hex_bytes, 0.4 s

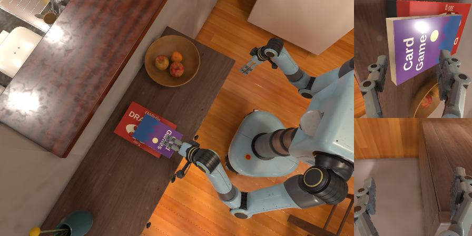R 378 1180 542, -23 97 13, -49 0 -87, 104. L -22 1005 84, -56 76 32, -66 -65 37, 75. Camera 1934, 0 98 20, 100 0 0

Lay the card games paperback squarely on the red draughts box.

8007FF8008008008000007FE8E78E880080080046F
